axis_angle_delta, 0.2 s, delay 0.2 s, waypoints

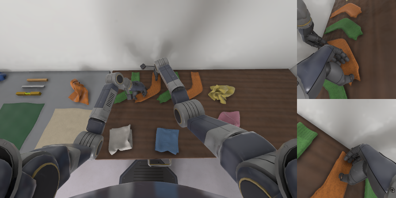R 709 -56 822, 0 1 -100, 100 -2 0, 40, tips 15 19 125, 21 74 125, 4 74 125, -13 75 122, -28 77 109. L 535 55 822, -1 0 -100, -50 87 0, 40, tips 15 -19 125, 21 -74 125, 4 -74 125, -13 -75 122, -28 -77 109. Base. Head 0 57. Camera 104 0 1470, 54 0 -84, 0 -100 0

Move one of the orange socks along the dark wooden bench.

right position: 0.0 0.1 -0.3; rotation: -0.96 -0.28 0.00 0.5; gripper: 4.1; thumb: 0.0 0.0 0.0; index: 0.0 0.0 0.0; middle: 0.0 0.0 0.1; ring: 0.0 0.0 0.0; little: 0.0 -0.1 0.0
left position: 0.0 0.0 -0.2; rotation: -0.01 -1.00 0.03 0.5; gripper: 4.0; thumb: 0.0 0.0 0.0; index: 0.0 0.0 0.0; middle: 0.0 -0.1 0.0; ring: 0.0 0.0 0.0; little: 0.0 0.0 0.0
base: -0.1 0.0 0.0
